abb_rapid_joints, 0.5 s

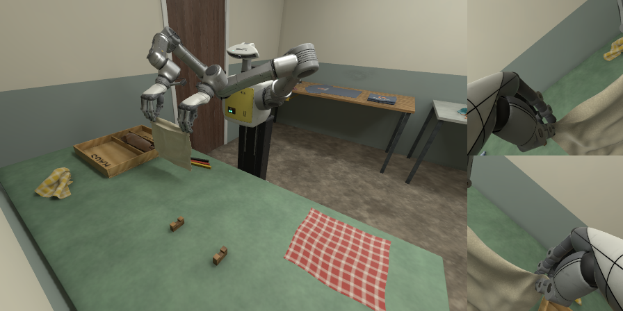R joints 131 47 -118 89 -88 41 -116, 701 -39 1087, 20 3 -98, 97 16 20, 0, tips 18 47 132, 27 60 136, 7 58 135, -11 52 131. L joints 122 66 -112 119 63 -53 89, 688 161 1087, 20 -1 -98, -98 4 -20, 0, tips 18 -46 133, 26 -60 135, 6 -57 134, -11 -53 132. Torso joints 604. Base. Camera 1196 766 1410, -70 -52 -50, -61 79 3
T_ROB_R: MoveAbsJ [131.0,46.9,-118.4,88.6,-88.3,40.8,-116.2], vmax, fine, tool0;
T_ROB_R: g_MoveTo 0.0;
T_ROB_R: Set_thumb [18.1,46.9,132.3];
T_ROB_R: Set_index [26.5,59.5,136.0];
T_ROB_R: Set_middle [6.5,58.0,134.5];
T_ROB_R: Set_ring [-11.4,52.5,130.9];
T_ROB_L: MoveAbsJ [122.3,66.0,-112.5,119.0,62.6,-53.2,89.1], vmax, fine, tool0;
T_ROB_L: g_MoveTo 0.0;
T_ROB_L: Set_thumb [17.9,-46.0,132.5];
T_ROB_L: Set_index [25.8,-60.2,135.4];
T_ROB_L: Set_middle [5.6,-57.1,134.4];
T_ROB_L: Set_ring [-11.0,-53.4,131.7];
Set_torso [603.8];
Set_base [0.0,0.0,0.0];

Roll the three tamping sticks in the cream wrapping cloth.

T_ROB_R: MoveAbsJ [132.4,47.2,-120.4,94.7,-93.2,39.2,-108.7], vmax, fine, tool0;
T_ROB_R: Set_thumb [20.0,71.2,120.3];
T_ROB_R: Set_index [21.2,40.6,127.7];
T_ROB_R: Set_middle [5.9,51.1,131.0];
T_ROB_R: Set_ring [-11.4,52.4,130.9];
T_ROB_L: MoveAbsJ [120.8,67.4,-112.6,124.8,57.6,-55.7,94.9], vmax, fine, tool0;
T_ROB_L: g_MoveTo 0.1;
T_ROB_L: Set_thumb [20.9,-70.5,120.3];
T_ROB_L: Set_index [21.9,-42.9,127.9];
T_ROB_L: Set_middle [5.5,-49.2,130.5];
T_ROB_L: Set_ring [-11.0,-53.3,131.8];
Set_base [0.2,0.0,0.0];
